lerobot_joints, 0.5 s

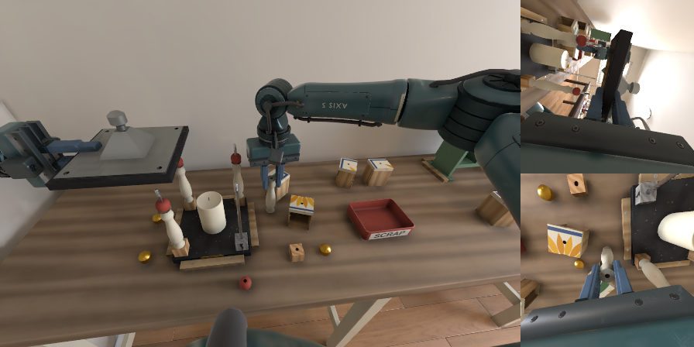R joints 102 24 -102 86 -78 84 -126, 500 -86 110, -1 0 -100, -10 99 0, 23. L joints 107 68 -120 86 11 76 -14, 463 245 249, -1 -100 -1, 0 -1 100, 16. Torso joints 317. Base. Head -7 39. Camera 114 -10 456, 77 -9 -63, -12 -99 0
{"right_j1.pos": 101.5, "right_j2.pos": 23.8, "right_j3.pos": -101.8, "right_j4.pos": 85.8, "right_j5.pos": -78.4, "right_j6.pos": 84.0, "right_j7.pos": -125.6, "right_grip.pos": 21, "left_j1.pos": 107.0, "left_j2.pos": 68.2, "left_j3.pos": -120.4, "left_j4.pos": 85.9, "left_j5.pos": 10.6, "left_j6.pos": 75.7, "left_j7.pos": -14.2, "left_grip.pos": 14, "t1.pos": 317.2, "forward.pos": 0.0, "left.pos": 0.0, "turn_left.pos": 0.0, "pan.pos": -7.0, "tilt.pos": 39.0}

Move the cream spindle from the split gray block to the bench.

{"right_j1.pos": 100.4, "right_j2.pos": 23.7, "right_j3.pos": -102.3, "right_j4.pos": 85.8, "right_j5.pos": -79.5, "right_j6.pos": 82.8, "right_j7.pos": -125.5, "right_grip.pos": 16, "left_j1.pos": 106.8, "left_j2.pos": 68.1, "left_j3.pos": -120.3, "left_j4.pos": 85.8, "left_j5.pos": 11.0, "left_j6.pos": 75.8, "left_j7.pos": -14.5, "left_grip.pos": 11, "t1.pos": 317.2, "forward.pos": 0.0, "left.pos": -0.1, "turn_left.pos": 0.0, "pan.pos": -6.9, "tilt.pos": 38.9}
